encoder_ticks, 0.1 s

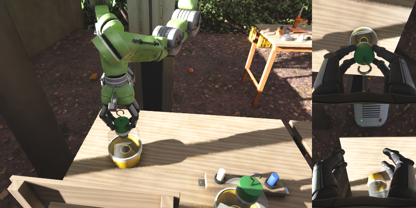R joints -24 -57 78 94 115 154 49, 304 -100 1000, 0 0 -100, 0 100 0, 91, tips 18 -54 147, 18 53 147, -18 54 147, -18 -54 147. L joints -25 17 52 41 126 140 -115, 558 -23 1024, 2 -1 -100, 8 -100 1, 34, tips 20 25 146, 18 -25 146, -18 -25 146, -18 27 146. Torso joints 804. Base. Camera 1006 135 1447, -80 -8 -60, -10 100 -1
1777,1397,2934,3123,3355,3800,2601,91,18,-54,147,18,53,147,-18,54,147,-18,-54,147,1766,2247,2636,2516,3482,3641,741,34,20,25,146,18,-25,146,-18,-25,146,-18,27,146,804,0,0,2048

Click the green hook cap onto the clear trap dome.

1777,1397,2934,3123,3354,3800,2601,92,18,-54,147,18,54,147,-18,55,147,-18,-55,147,1766,2245,2635,2518,3483,3639,742,44,19,32,146,18,-33,146,-18,-33,146,-18,33,146,804,0,0,2048
